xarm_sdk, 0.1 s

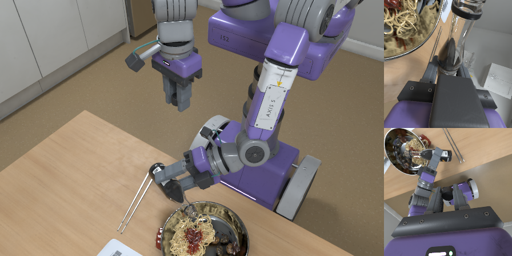R 561 1 294, 0 0 -100, -17 -99 0, 27. L 640 17 97, 63 -66 -42, 26 -33 91, 46. Camera 1009 346 772, -58 -40 -71, -57 82 0
right.set_servo_cartesian([560.9, 1.3, 293.5, 179.8, 0.1, -9.9])
right.set_gripper_position(241)
left.set_servo_cartesian([639.6, 16.6, 96.7, 115.1, -2.0, 42.7])
left.set_gripper_position(417)

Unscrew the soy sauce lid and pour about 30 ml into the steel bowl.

right.set_servo_cartesian([560.8, 1.3, 293.6, 179.8, 0.1, -9.9])
right.set_gripper_position(0)
left.set_servo_cartesian([642.6, 13.7, 97.5, 115.0, 3.6, 45.4])
left.set_gripper_position(329)
